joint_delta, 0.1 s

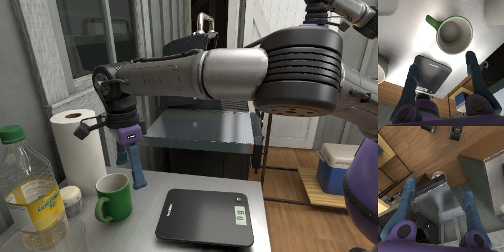R joints 123 0 -81 78 -59 104 -95, 371 64 325, 0 0 -100, 0 100 0, 100. L joints -16 112 -2 66 117 -83 67, 390 705 138, 0 0 -100, 100 0 0, 100. Torso joints 239. Camera -59 832 436, 77 -51 -39, -56 -83 -2

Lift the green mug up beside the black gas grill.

R500500500499500500499500 L476503515486507502493500
